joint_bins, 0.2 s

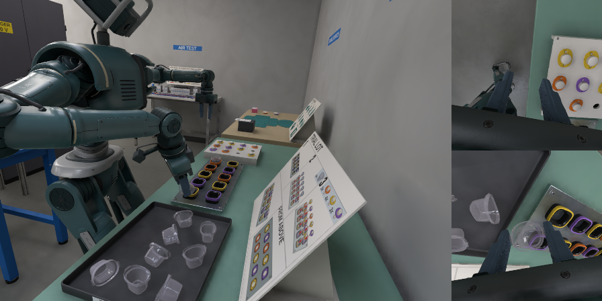R joints 45 78 -58 131 -99 66 21, 349 -241 96, 15 32 -93, -51 84 20, 47. L joints 94 95 -90 116 -89 94 -89, 330 449 173, 0 1 -100, 94 -35 -1, 38. Torso joints 439. Base. Camera 468 -856 414, -1 95 -31, 100 3 7

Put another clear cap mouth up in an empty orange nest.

148 70 124 97 133 175 171 100 128 128 128 128 128 127 128 89 129 128 128 128
